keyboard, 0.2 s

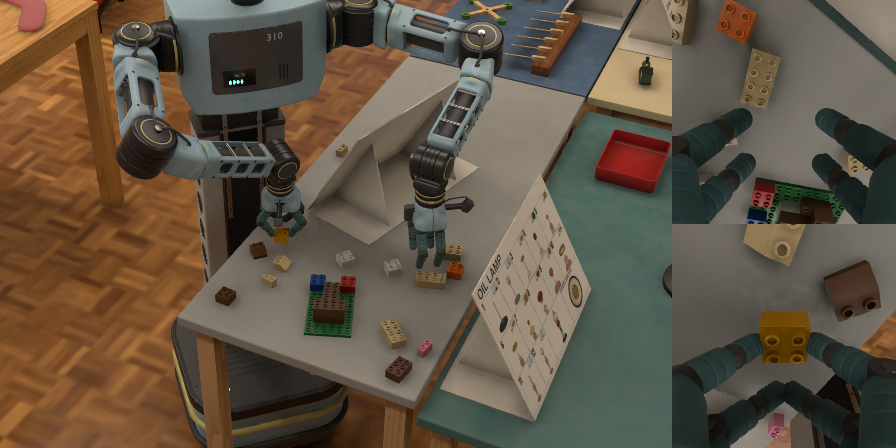R -104 1377 1774, 0 97 26, -100 -1 2, 25, tips 19 -20 130, 19 21 131, -19 5 125, -19 -5 125. L 197 1317 1610, 0 100 0, 15 0 -99, 42, tips 19 29 131, 19 -29 131, -19 -29 131, -19 29 131. Base. Camera 1429, 1 61 79, 100 -1 0

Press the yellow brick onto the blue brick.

R> d26 r9 s43 e1 j1 x15
